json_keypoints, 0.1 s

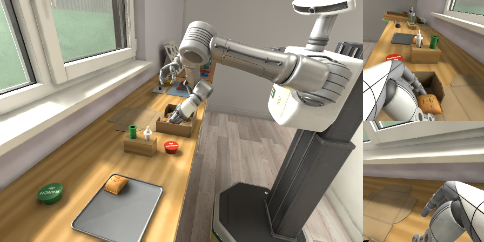R 684 -227 127, -20 68 -71, 98 10 -18, 23, tips 14 24 134, 16 78 136, 7 47 80, -11 44 71. L 593 66 35, 68 2 -73, 6 -100 3, 21, tips 14 -24 134, 17 -75 136, 7 -47 73, -11 -45 65. Base. Camera 400 825 468, 15 -86 -48, -98 -21 7
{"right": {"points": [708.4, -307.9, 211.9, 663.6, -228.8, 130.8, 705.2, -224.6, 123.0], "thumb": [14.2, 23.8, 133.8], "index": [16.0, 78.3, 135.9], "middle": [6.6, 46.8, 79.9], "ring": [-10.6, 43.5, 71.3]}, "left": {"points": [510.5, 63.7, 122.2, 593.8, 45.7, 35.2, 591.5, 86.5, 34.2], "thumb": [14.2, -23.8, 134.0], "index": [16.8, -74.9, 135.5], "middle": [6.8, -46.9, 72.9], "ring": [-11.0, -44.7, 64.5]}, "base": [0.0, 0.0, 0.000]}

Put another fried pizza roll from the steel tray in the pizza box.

{"right": {"points": [708.3, -307.9, 212.1, 663.4, -228.8, 130.9, 705.0, -224.6, 123.2], "thumb": [14.6, 23.9, 133.8], "index": [15.9, 77.8, 135.8], "middle": [6.5, 47.0, 79.5], "ring": [-10.6, 43.8, 71.7]}, "left": {"points": [509.9, 64.4, 113.1, 592.7, 53.3, 26.0, 591.2, 79.6, 25.2], "thumb": [12.1, -28.1, 133.0], "index": [17.3, -69.9, 134.6], "middle": [6.7, -46.9, 73.0]}, "base": [0.1, 0.0, 0.000]}
